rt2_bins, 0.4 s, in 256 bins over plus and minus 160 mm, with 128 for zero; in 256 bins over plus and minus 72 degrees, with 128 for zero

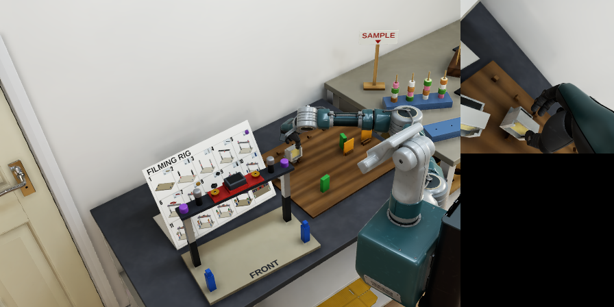R 649 -326 862, 0 -21 -98, 97 -22 4, 33, tips 15 23 124, 24 71 125, 6 71 125, -10 40 66, -21 39 60. Base. Camera -286 852 2085, 57 -52 -64, -73 -67 -11

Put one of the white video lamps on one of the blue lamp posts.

0 128 128 115 128 128 128 206 128 133 128 128 123 128 128 123 128 128 128 128 128 128 128 128 128 128
